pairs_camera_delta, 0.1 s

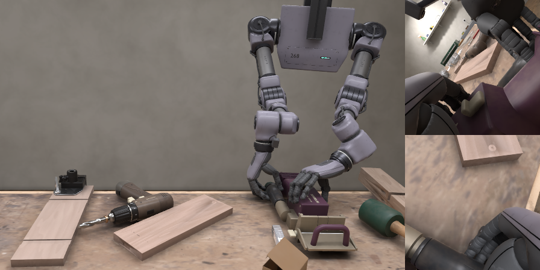R 218 182 1125, 56 82 13, -83 55 14, 32, tips 11 19 124, 22 65 126, 5 66 126, -13 67 122, -32 64 110. L 296 190 1016, -28 96 -6, 94 28 20, 72, tips 6 -3 123, 24 -90 126, 5 -91 126, -15 -95 122, -37 -91 108. Base. Camera 511, 6 -96 -28

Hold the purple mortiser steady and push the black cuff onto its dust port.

R: position x=+7 y=+2 z=-9 rotation rx=-2.0 ry=-0.4 rz=-0.6 grip=-14 thumb thumb_x=+13 thumb_y=+64 thumb_z=-37 index index_x=-3 index_y=-33 index_z=-16 middle middle_x=+0 middle_y=-21 middle_z=-10 ring ring_x=+0 ring_y=-8 ring_z=-2 little little_x=+0 little_y=-5 little_z=-1 | L: position x=-3 y=+4 z=+10 rotation rx=-0.3 ry=+2.0 rz=+1.0 grip=-15 thumb thumb_x=+14 thumb_y=-67 thumb_z=-24 index index_x=-2 index_y=+28 index_z=-1 middle middle_x=+0 middle_y=+15 middle_z=-2 ring ring_x=+1 ring_y=+9 ring_z=+1 little little_x=+0 little_y=+0 little_z=+1 | base forward=+0 left=+0 turn_left=+0.0
